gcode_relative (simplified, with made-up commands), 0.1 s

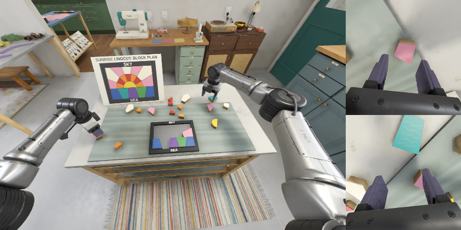R 614 -525 814, 0 0 -100, -90 -43 0, 64. L 695 154 810, 0 0 -100, 94 35 0, 52. Base. Head -29 51. Camera 227 -37 1318, 55 -31 -77, -49 -87 0

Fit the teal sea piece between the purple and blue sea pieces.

T1 G91 G1 X1.4 Y-9.8 Z-1.4 A-0.3 B-0.3 C-3.0 S64.1
